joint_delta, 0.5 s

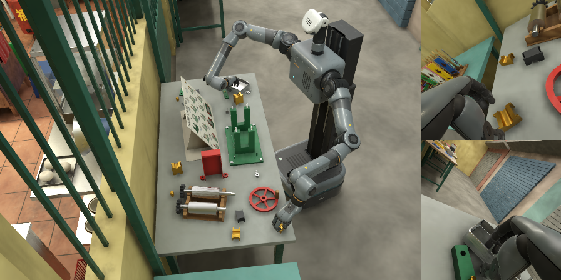R joints 88 70 -117 89 -80 108 -8, 388 -380 24, -28 -17 -94, -76 -56 33, 26, tips 17 25 123, 25 68 125, 6 68 125, -14 68 121. L joints 22 65 -5 69 60 -60 5, 602 636 60, 1 0 -100, -96 -26 -1, 48, tips 17 -14 123, 27 -79 124, 6 -79 124, -13 -40 67. Torso joints 577. Base. Camera 1110 1358 1547, -20 -65 -73, -92 38 -9

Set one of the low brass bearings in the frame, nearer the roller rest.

R500500500500500500500485t500506500i499491500m500491500r500491500 L500500500500500500500501t500500500i500500500m500500500r500500499 B500500500
